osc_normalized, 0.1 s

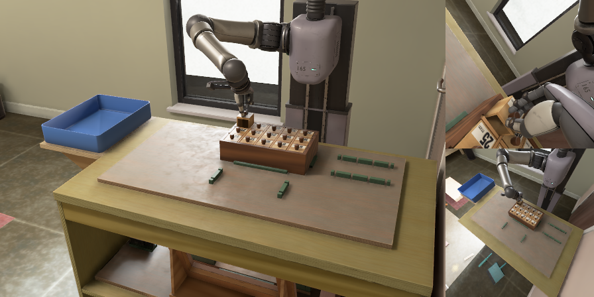R 363 -151 135, -2 6 -100, -100 -9 1, 6, tips 12 28 105, 20 45 105, 5 47 105, -8 36 47. Base. Camera 1656 366 721, -81 -37 -46, -41 91 -3

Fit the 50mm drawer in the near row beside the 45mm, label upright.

[0.000, 0.002, -0.051, 0.000, 0.000, 0.000, 1.00, 0.000, 0.000, 0.000, 0.000, 0.000, 0.000, 0.000, 0.000, 0.000, 0.000, 0.000, 0.000, 0.000, 0.000, 0.000]
